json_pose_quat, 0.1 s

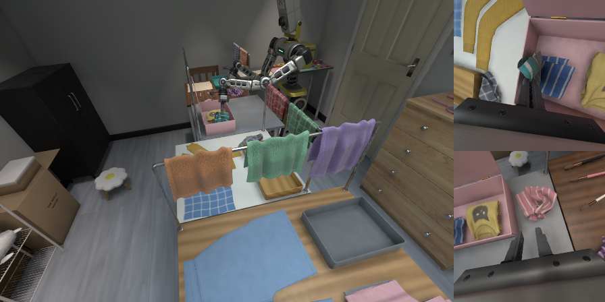R 522 -174 960, 57 0 -82, -1 -100 -1, 26. L 629 228 928, 19 38 -91, 0 -92 -38, 3. Base. Camera 812 1452 1583, -12 -76 -64, -98 21 -6
{"right": {"position": [0.522, -0.174, 0.960], "rotation": [0.001, -0.954, 0.005, -0.300], "gripper": 0.026}, "left": {"position": [0.629, 0.228, 0.928], "rotation": [0.194, -0.976, 0.021, -0.095], "gripper": 0.003}, "base": [0.000, 0.000, 0.000]}

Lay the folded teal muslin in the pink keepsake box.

{"right": {"rotation": [0.002, -0.954, 0.004, -0.299]}, "left": {"position": [0.629, 0.223, 0.918], "rotation": [0.204, -0.974, 0.022, -0.095]}}
